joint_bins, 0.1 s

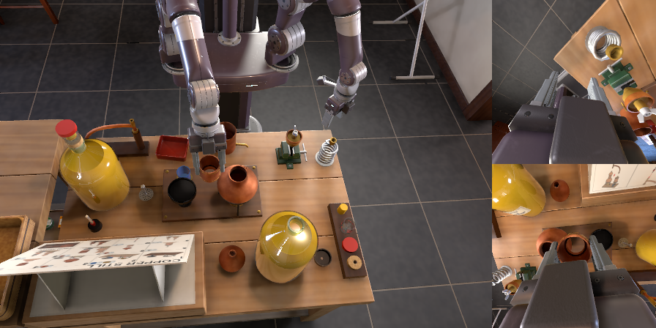R joints -12 21 9 88 -5 41 11, 555 -94 978, 36 2 -93, 8 -100 1, 58. L joints 35 2 32 116 0 30 0, 296 352 843, 0 -1 -100, 58 -81 0, 60. Torso joints 591. Base. Camera 1039 -84 1813, -50 9 -86, 9 99 6

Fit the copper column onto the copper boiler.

120 128 126 125 131 132 121 129 128 128 128 128 128 128 128 163 128 128 128 128
